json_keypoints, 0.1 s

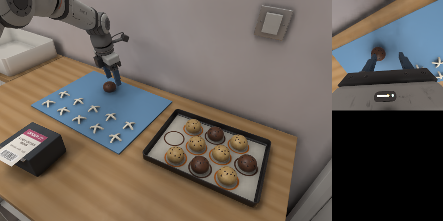R 763 199 79, 13 -6 -99, -33 -94 1, 64. Base. Camera 182 -363 558, 68 37 -63, 50 -86 4
{"arm": {"points": [747.0, 206.1, 197.6, 777.0, 238.7, 78.5, 749.3, 159.4, 79.4]}, "base": [0.0, 0.0, 0.000]}

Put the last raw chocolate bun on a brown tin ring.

{"arm": {"points": [759.3, 227.4, 189.5, 783.0, 263.0, 69.7, 755.3, 183.8, 70.1]}, "base": [-0.1, 0.0, 0.000]}
